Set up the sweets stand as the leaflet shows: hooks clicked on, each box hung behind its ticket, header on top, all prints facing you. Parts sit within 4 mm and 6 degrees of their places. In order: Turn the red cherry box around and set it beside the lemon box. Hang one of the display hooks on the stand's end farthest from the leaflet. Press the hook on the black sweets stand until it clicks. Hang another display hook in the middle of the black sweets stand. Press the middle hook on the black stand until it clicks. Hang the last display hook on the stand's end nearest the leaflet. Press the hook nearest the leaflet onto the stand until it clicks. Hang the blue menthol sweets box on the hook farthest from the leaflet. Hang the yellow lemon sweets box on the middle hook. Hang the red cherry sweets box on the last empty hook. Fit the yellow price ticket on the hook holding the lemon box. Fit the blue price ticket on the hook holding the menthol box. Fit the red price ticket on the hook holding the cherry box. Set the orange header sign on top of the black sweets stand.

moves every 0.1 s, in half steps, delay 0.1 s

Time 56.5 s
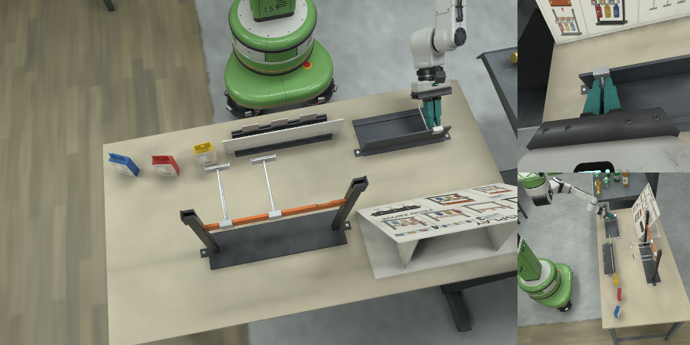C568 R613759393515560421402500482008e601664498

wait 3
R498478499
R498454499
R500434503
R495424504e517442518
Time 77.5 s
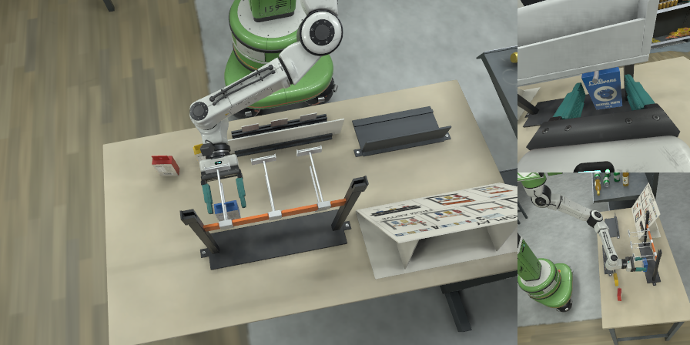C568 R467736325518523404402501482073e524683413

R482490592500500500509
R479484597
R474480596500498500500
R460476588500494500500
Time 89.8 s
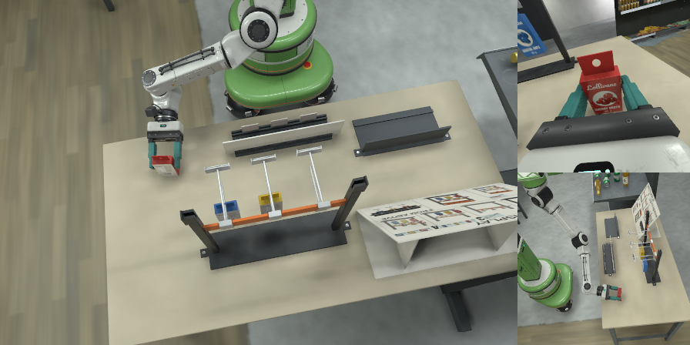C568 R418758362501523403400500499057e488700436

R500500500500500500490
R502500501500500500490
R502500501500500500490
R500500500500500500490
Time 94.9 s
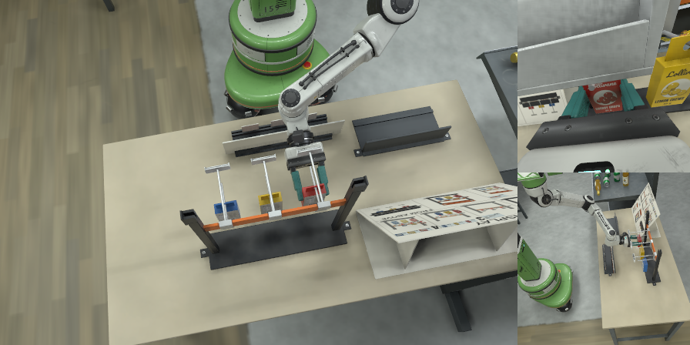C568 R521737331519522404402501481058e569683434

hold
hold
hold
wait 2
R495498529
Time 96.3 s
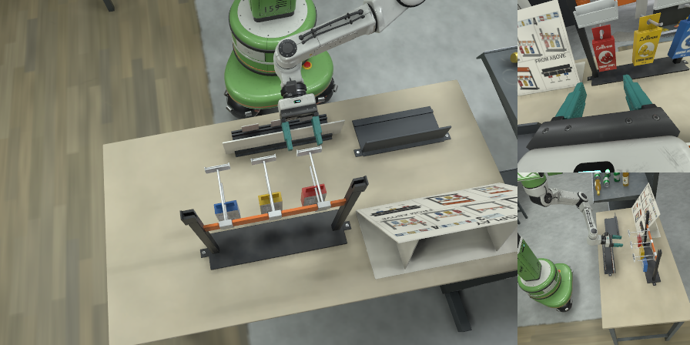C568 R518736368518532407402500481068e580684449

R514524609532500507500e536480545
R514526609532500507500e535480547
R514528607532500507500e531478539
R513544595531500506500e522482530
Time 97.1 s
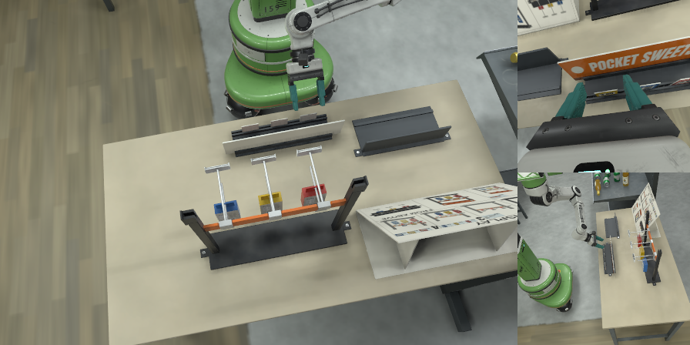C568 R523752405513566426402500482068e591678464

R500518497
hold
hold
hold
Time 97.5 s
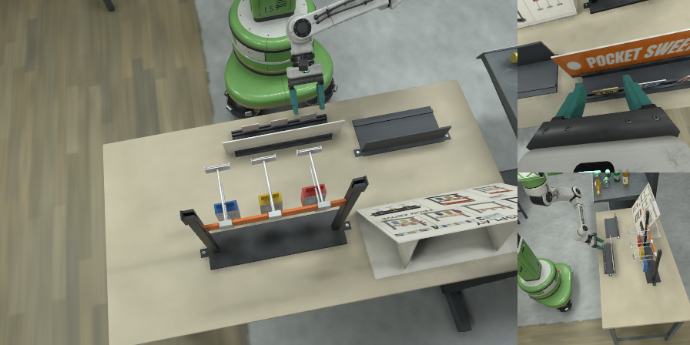C568 R523755405513567427402500482068e590679464

R501512496501500498497
R502526491
R502530491
R502526494500500500497
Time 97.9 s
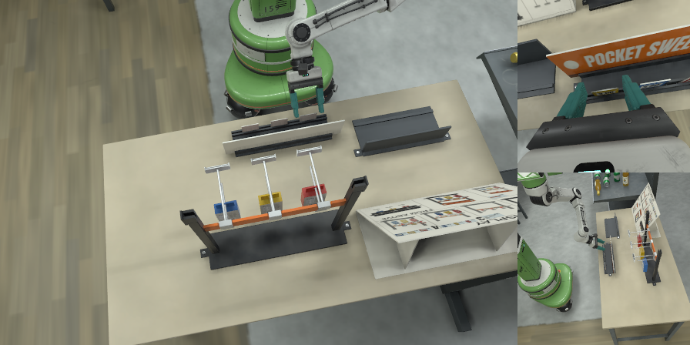C568 R523759403514567427402500482065e589680463

R501514496
R500504500
hold
R500500500500500500497
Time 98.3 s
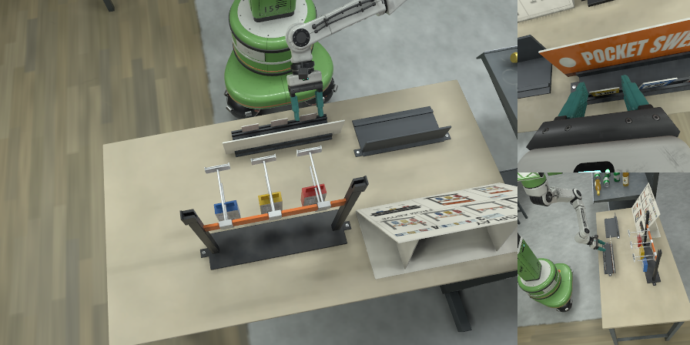C568 R524762403514567427402500482062e588682463

hold
R500498500500500500497
hold
R500500500500500500497
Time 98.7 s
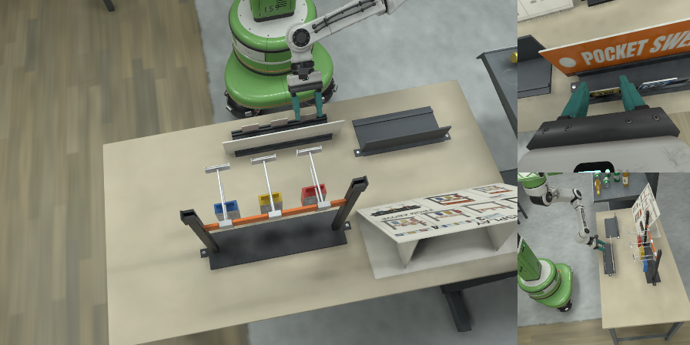C568 R523762403514567427402500482056e588682463

hold
R500500500500500500497
hold
R500498500500500500497
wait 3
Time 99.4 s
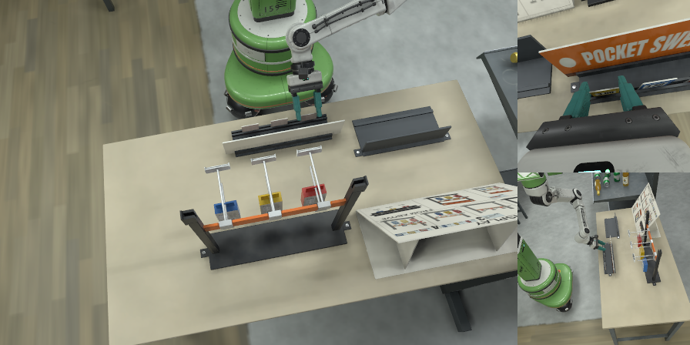C568 R524762403514567427402500482051e588681463

R500476500
R500448500
R497422498e520470500
R494406491e519468495
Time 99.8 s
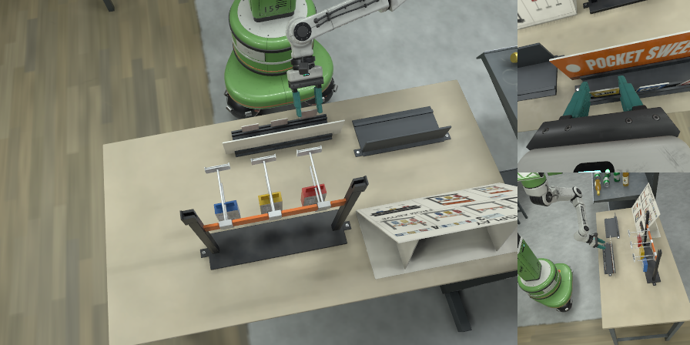C568 R524754403514567427402500482051e590679462

R486400479e511472479
R474402465500500497500e498484460
R463410446501500496500e480496444
R454422435501500496500
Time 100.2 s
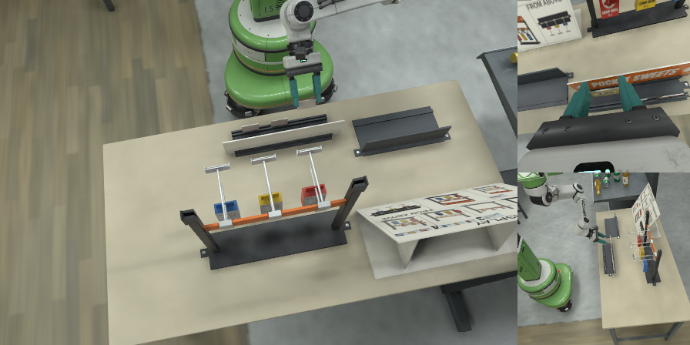C568 R519733397514567427402501482051e592673458

R451430429501500496500
R449432425501500496500
R449434425498500496500
R449434425498500496500
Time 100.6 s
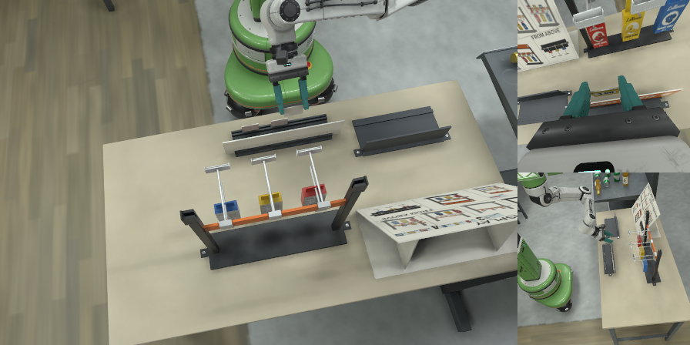C568 R509718381516568428402505482051e583674442

R449432425501500496500
R449432425501500496500
R449434425499500494500
R452436425
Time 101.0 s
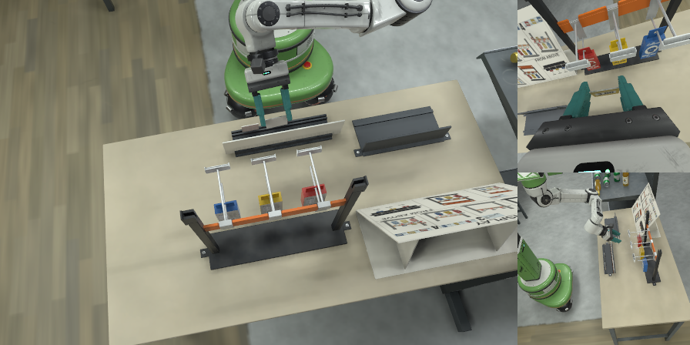C568 R497703365519567428402508482051e570670424

R461452420500502497500
R476472416500502497500e461480465
R491496436
R502516461
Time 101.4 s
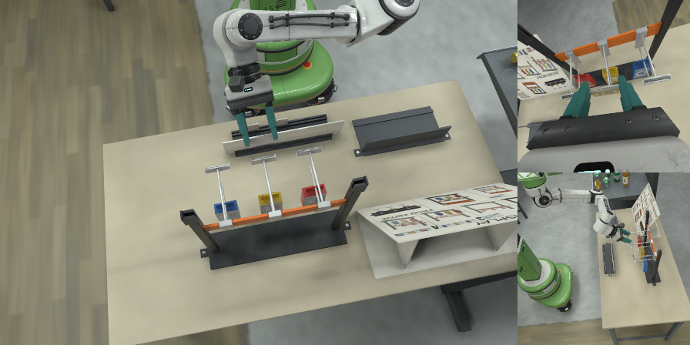C568 R490695348520567429402511482051e559663413

R503520482
R501514496
R500506500
R502502501
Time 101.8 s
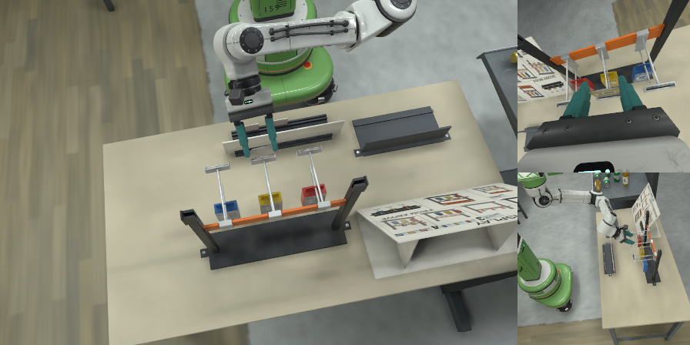C568 R490698345520567428402511483051e558664412

hold
hold
R502502501
R500508503
R500512503
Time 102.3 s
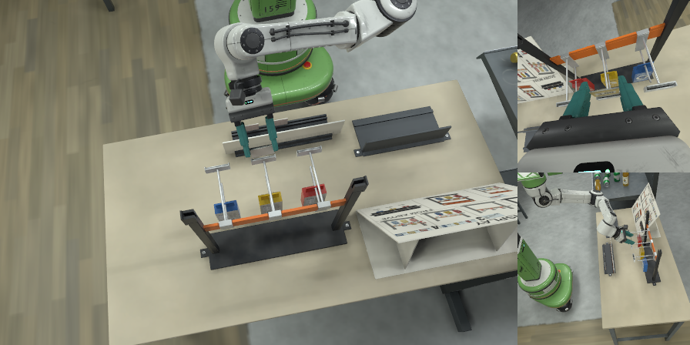C568 R490698345520567428402511483051e558665413

R500516500
R500512497497498500500
R498506496
R498508499498500506500
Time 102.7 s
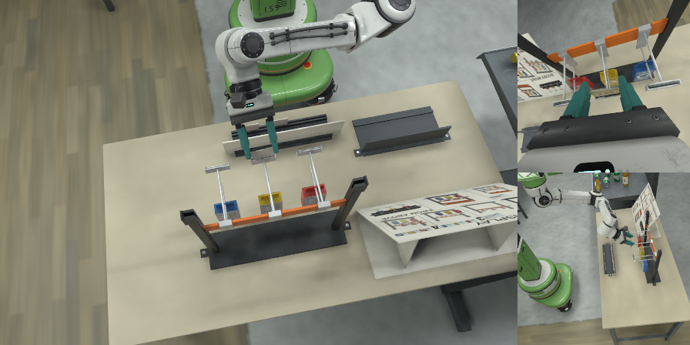C568 R491701345520566428402510482051e558666413

R503514500499500512500
R506520499502500514500
R504518501505500514500
R503512500503500510500
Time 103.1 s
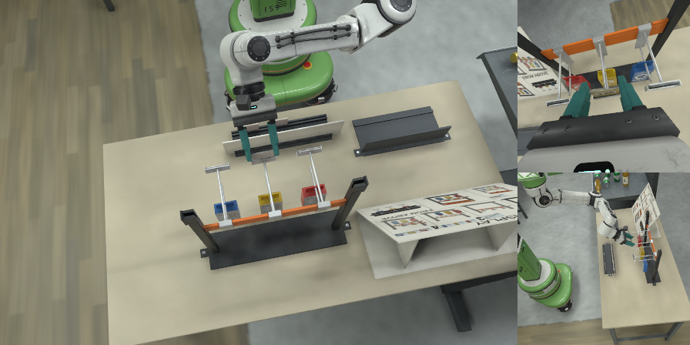C568 R491704344516567428402504482051e560669416

hold
R500500500
hold
R500500500500500500514
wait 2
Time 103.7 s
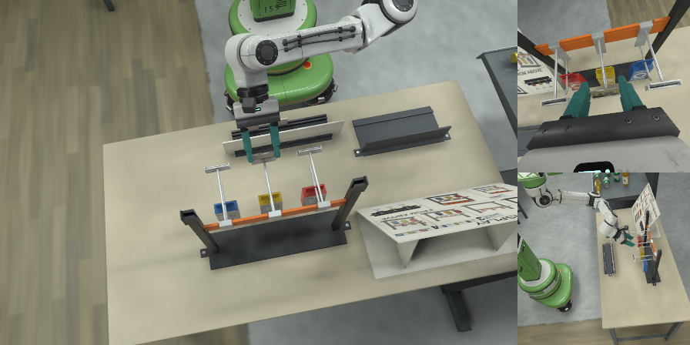C568 R491706344513569429402500482051e561671418

hold
R500500500
hold
hold
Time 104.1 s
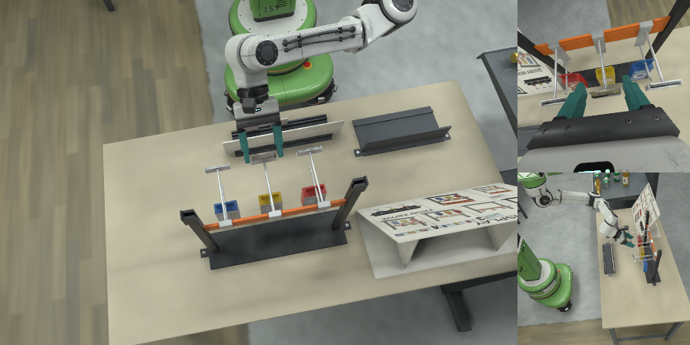C568 R491706344513569429402500482065e561671418

hold
hold
R497476513
R497458528500500500503
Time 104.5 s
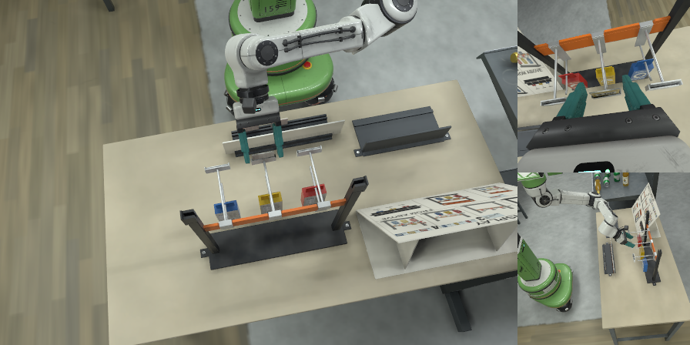C568 R491706345513569429402500482065e561671418

R503486552
R510530573
R512554580498500499500
R513562578
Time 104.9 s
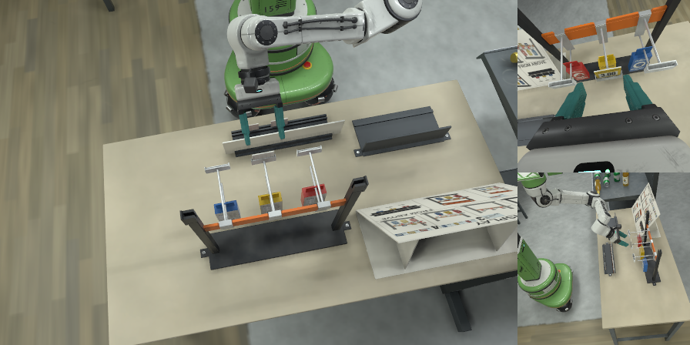C568 R492706357513569428402500482068e564672421

R513564578
R512564580500500500500
R512564580498500499500
R513566578
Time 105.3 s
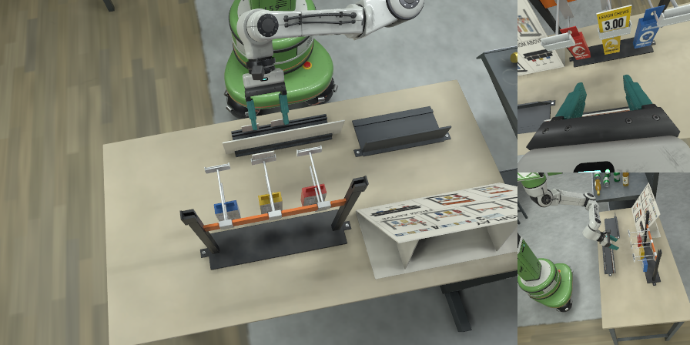C568 R495720374513568428402500482068e570679431

R513564578e516526548
R512564577500500500500
R512566577
R512568573498500499500
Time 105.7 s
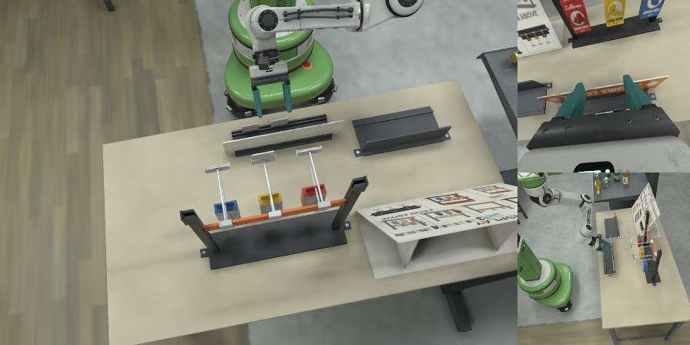C568 R498734391513567427402500483068e574684441

R512574557
R510578536e497520523
R507564513
R504544501
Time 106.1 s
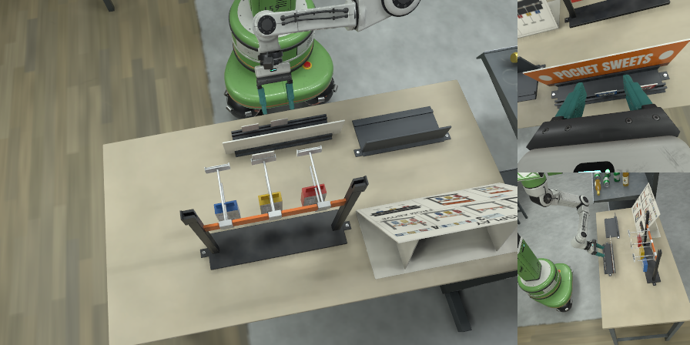C568 R501750402513566426402500482068e575688447

R502526497
R501514498
R500506497
hold
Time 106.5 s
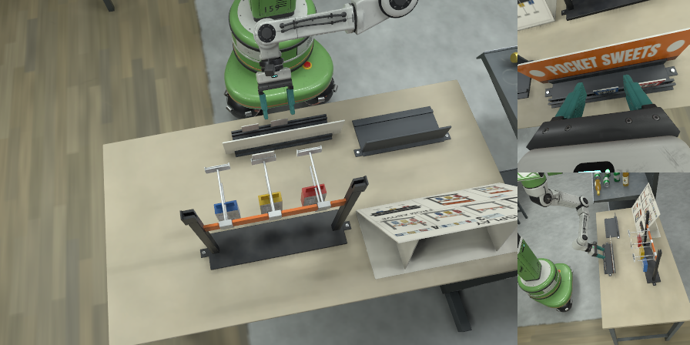C568 R501755401513566426402500482068e574689448

hold
hold
R501512498500500500497
R502526494500498500500
R502530491
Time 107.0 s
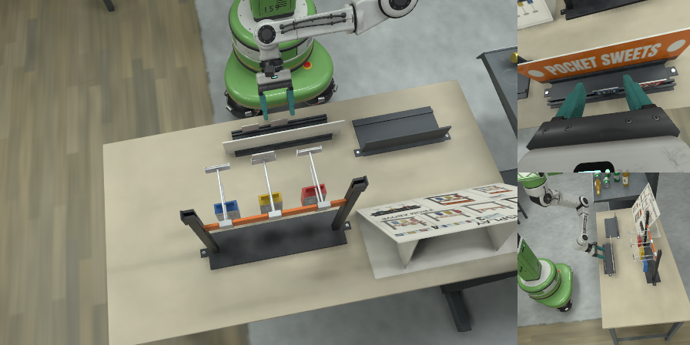C568 R501756401513567427402500482068e573690447

R500526493
R501514496500500500497
hold
hold
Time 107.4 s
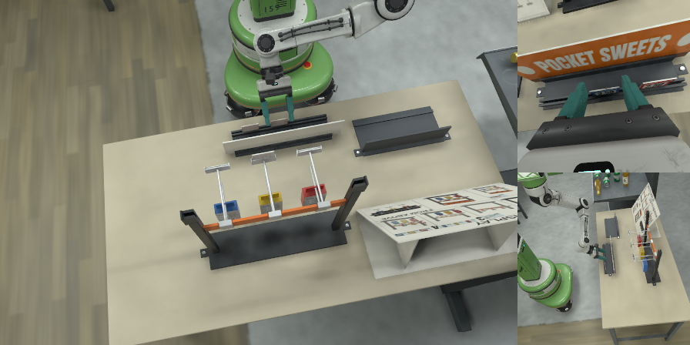C568 R501762399514567427402500481062e572691448

R500500500499500502497
hold
R500500500500500500497
hold
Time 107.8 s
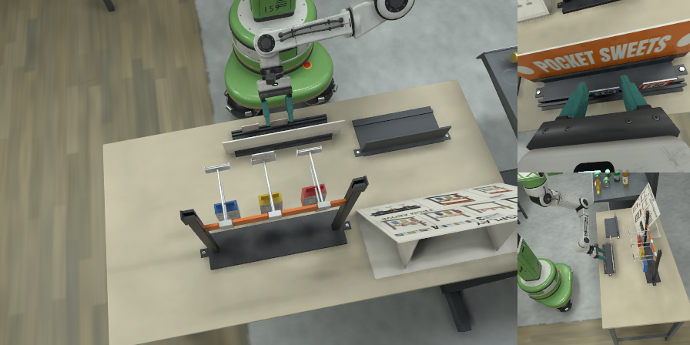C568 R501762399514566426402499481059e572691448

R500498500500500500497
hold
R500500500500500500497
hold
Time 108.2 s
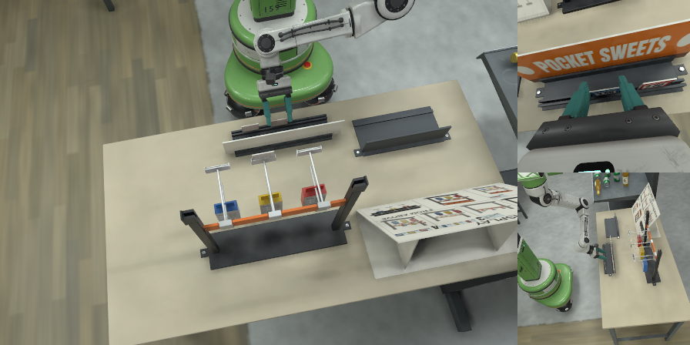C568 R501762399514566426402500481053e572691448

R500500500500500500497
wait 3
R500476500
R500450500e513488500
R498426499e517482498
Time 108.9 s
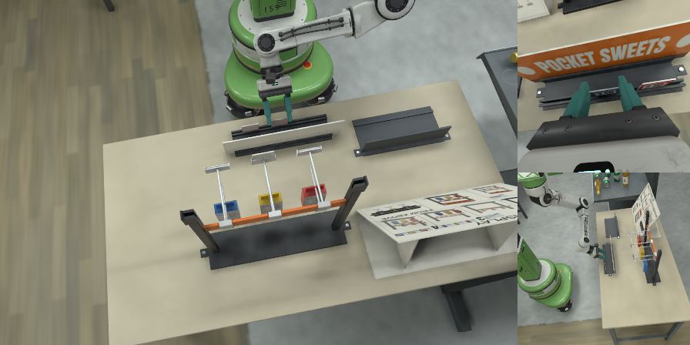C568 R501760399514566426402500481051e572690447

R496410495e516478489
R494402478e509478482
R488406460500500497500e498484473
R479424439
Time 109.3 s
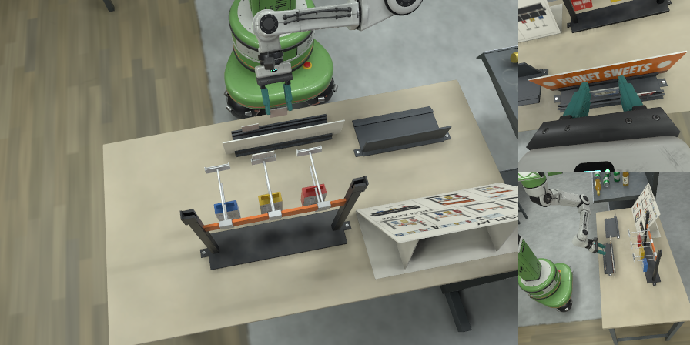C568 R501741397513566427402500482051e575686445

R469444418500500497500
R467452409501500496500
R464452409
R461448412500500497500
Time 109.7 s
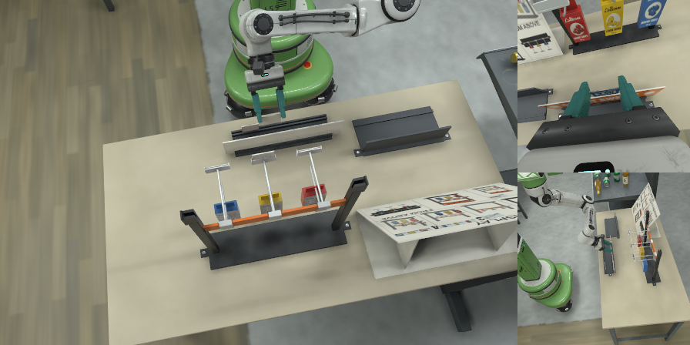C568 R495728381515567427402502482051e569684435

R458446417500500497500
R454442422498500496500
R449438428498500496500
R442434438501500496500
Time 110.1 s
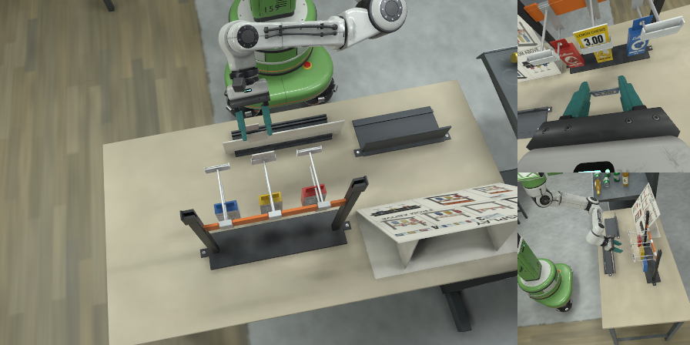C568 R486716363517566427402505481051e558680422

R436432449501500496500
R429430461
R430432469500500497500
R445448460501500496500
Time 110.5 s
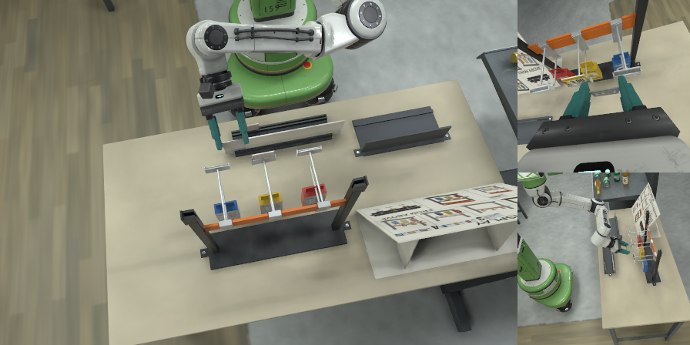C568 R472702351519566428402508481051e542671409

R463472449
R486498456498500499500
R499516472
R504518485
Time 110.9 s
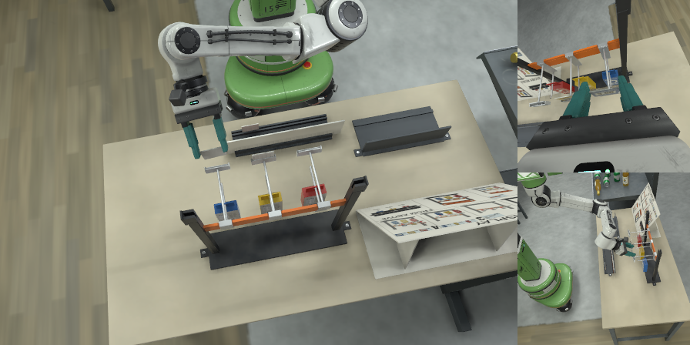C568 R463695342521566428402510481051e532665403

R504512495
R500506500
hold
hold
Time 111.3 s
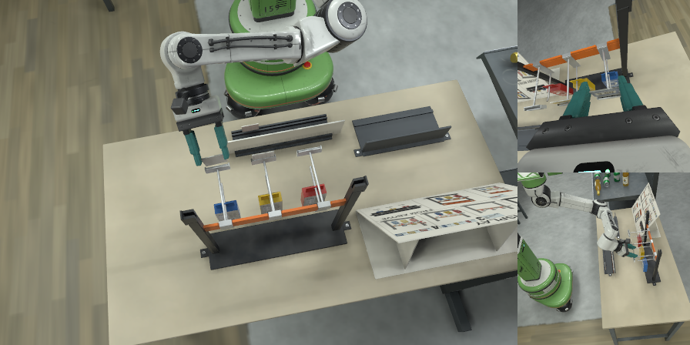C568 R463698340521566428402510481051e532666404

hold
R500504503
R500510503498502499500
R500514500
R500514497
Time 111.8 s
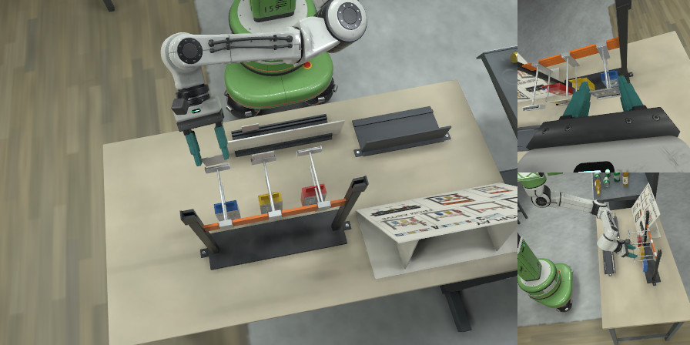C568 R463699340521565427402510481051e532667404

R497510498
R497508498
R498510499500500507500
R503514500499500512500
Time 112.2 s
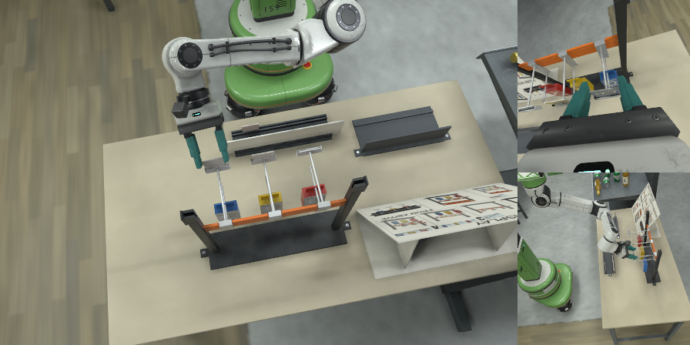C568 R463702340521565427402511482051e532668404

R504518501502500514500
R504518501505500514500
R504512501503500510500
hold
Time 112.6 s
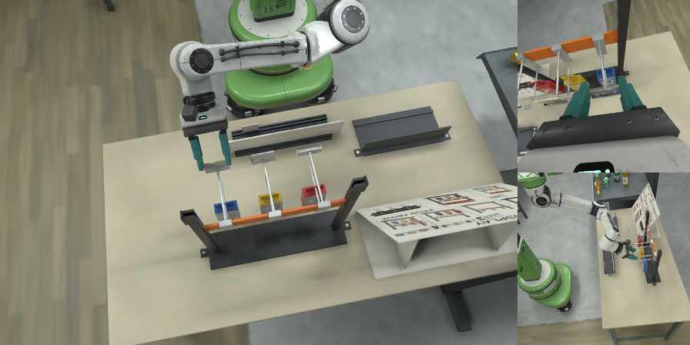C568 R464705340515568428402502482051e535671407

hold
hold
R500502500501500498514
hold
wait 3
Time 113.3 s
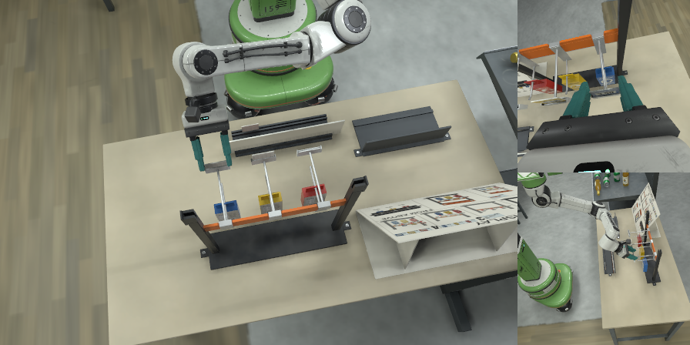C568 R464706340513568428402500482051e536672408

hold
hold
hold
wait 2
R499472512
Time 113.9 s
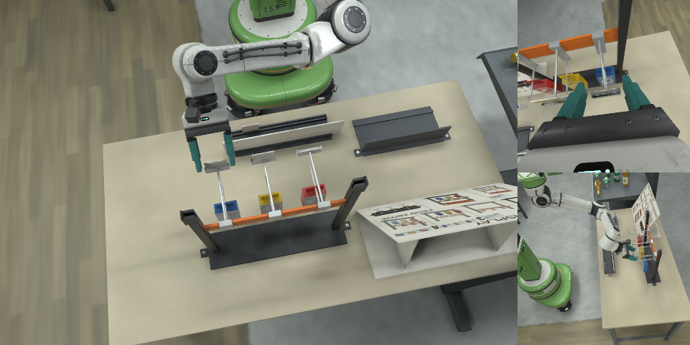C568 R464706340514568428402500482065e536672407

R499456527500500500503e504494498
R513488545
R531536559497500500500
R537560566
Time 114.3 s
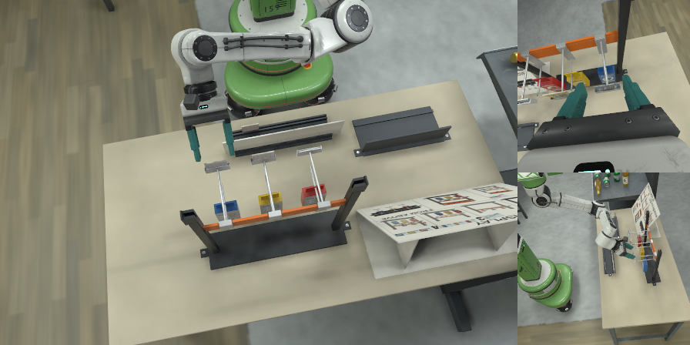C568 R465701345513568428402500482065e538672408

R535568570
R532572573498500499500
R531570574
R524566577498498499500
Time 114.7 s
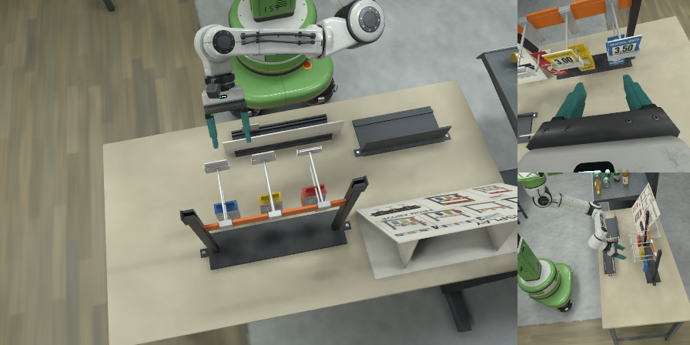C568 R473716360513567427402500482068e548682419

R519564580498498499500
R513562585498500499500
R509560587
R506558588
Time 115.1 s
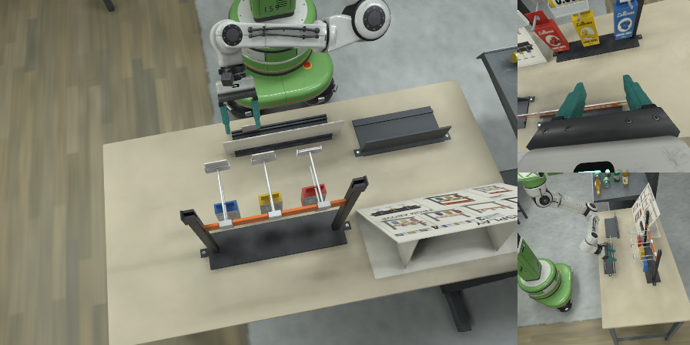C568 R477730377514566426402500482068e553689428

R503560585
R501568568500500500500
R503574545
R504564521e494518521
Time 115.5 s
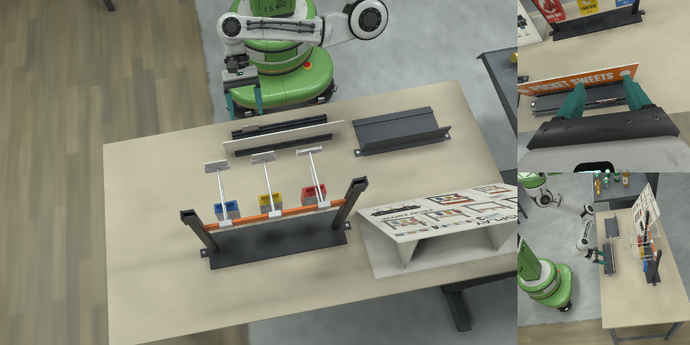C568 R478744395513565425402500482068e554694435

R503546502
R501528496500500500500
R500516497
hold
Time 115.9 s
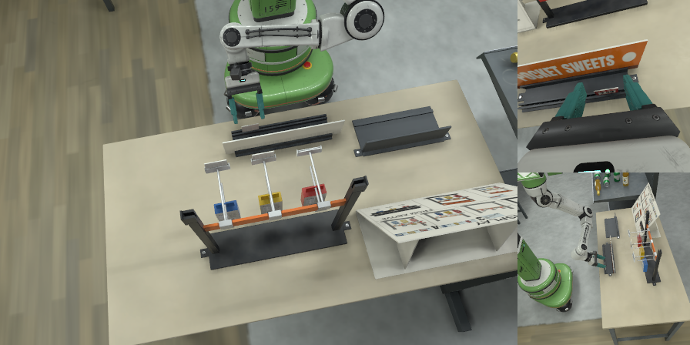C568 R479754397514565425402500482068e553697438

hold
hold
R502512494500500500497
R502526491
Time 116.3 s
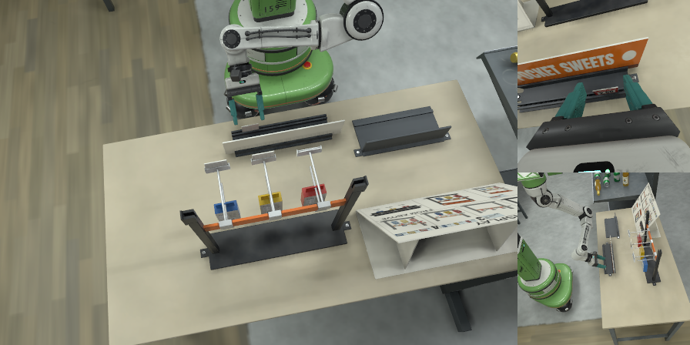C568 R479755397514565425402500482068e553697438

R502530491
R500526493
R501516496500500500497
R501504498500500500497
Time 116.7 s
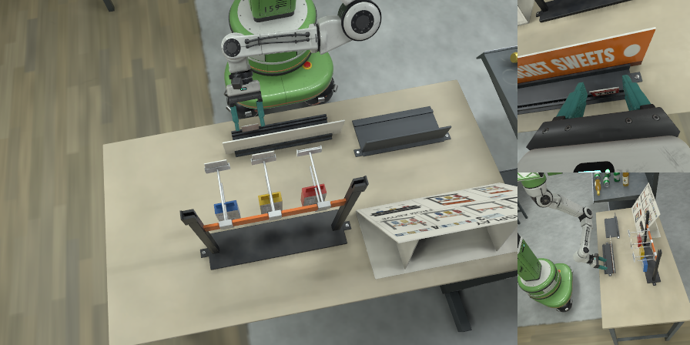C568 R479762395514565425402500482064e552698438

hold
R500500500500500500497
R500500500
R500498500500500500497
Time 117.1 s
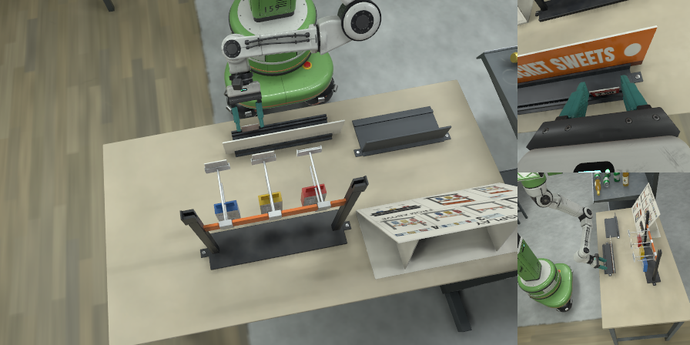C568 R479762395514565425402500482059e552698438

R500498500
R500500500500500500497
hold
R500500500500500500497
